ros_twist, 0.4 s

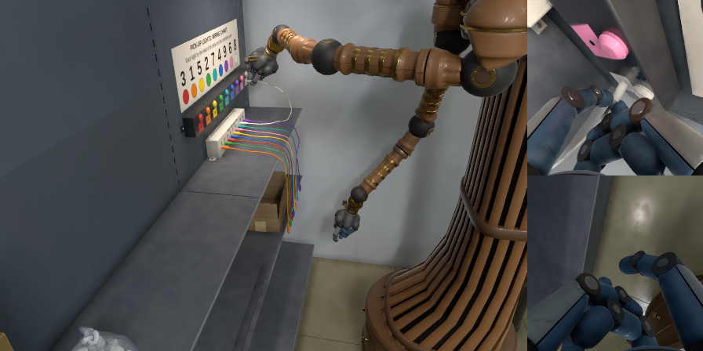R 442 -324 381, 30 -2 -95, -82 50 -27, 0, tips 0 28 137, 20 1 179, 0 -25 92, -20 0 178. L 871 -401 1168, 58 -33 -74, 81 23 54, 0, tips 0 -29 135, 10 -7 177, 0 27 87, -11 -6 178. Base. Camera 379 1310 1641, 23 -85 -48, -97 -23 -5

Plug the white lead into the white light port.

right_twist: {linear: {x: 0.000, y: 0.000, z: 0.000}, angular: {x: 0.00, y: 0.00, z: 0.00}}
right_gripper: {position: 0.000}
right_thumb: {thumb_x: 0.000, thumb_y: 0.000, thumb_z: 0.000}
right_index: {index_x: 0.000, index_y: 0.000, index_z: 0.000}
right_middle: {middle_x: 0.000, middle_y: 0.000, middle_z: 0.000}
right_ring: {ring_x: 0.000, ring_y: 0.000, ring_z: 0.000}
left_twist: {linear: {x: -0.030, y: -0.004, z: -0.007}, angular: {x: 0.00, y: 0.00, z: 0.00}}
left_gripper: {position: 0.000}
left_thumb: {thumb_x: 0.000, thumb_y: 0.000, thumb_z: -0.002}
left_index: {index_x: 0.000, index_y: 0.000, index_z: 0.000}
left_middle: {middle_x: 0.000, middle_y: 0.000, middle_z: 0.000}
left_ring: {ring_x: 0.000, ring_y: 0.000, ring_z: 0.000}
cmd_vel: {linear: {x: 0.000, y: 0.000}, angular: {z: 0.002}}
